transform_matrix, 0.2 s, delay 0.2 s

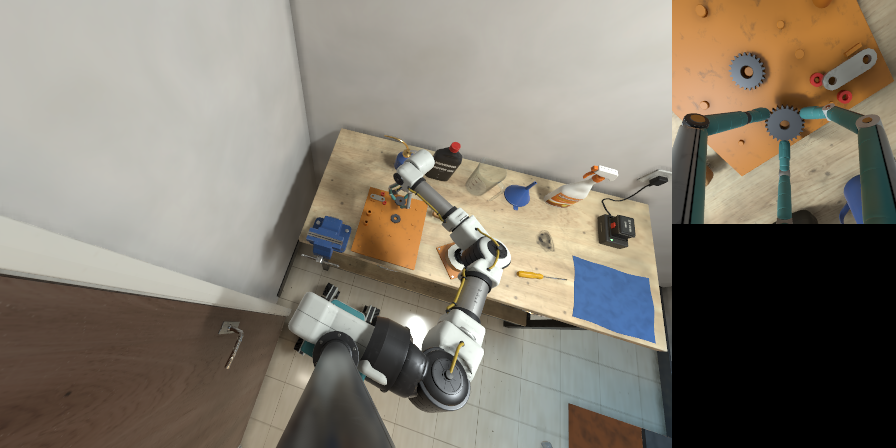R 621 6 44, 0 0 -100, 83 55 0, 44, tips 0 -27 199, 25 15 199, -25 15 199. Base. Camera 28 21 1097, 32 17 -93, 46 -89 0
matrix: -0.551 0.834 0.001 0.621 0.834 0.551 -0.004 0.006 -0.004 -0.001 -1.000 0.044; gripper: 0.044; thumb: 0.000 -0.027 0.199; index: 0.025 0.015 0.199; middle: -0.025 0.015 0.199
base: 0.000 0.000 0.000

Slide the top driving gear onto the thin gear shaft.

matrix: -0.496 0.869 0.003 0.608 0.869 0.496 -0.001 -0.045 -0.002 0.002 -1.000 0.126; gripper: 0.029; thumb: 0.000 -0.012 0.195; index: 0.010 0.004 0.194; middle: -0.010 0.002 0.194
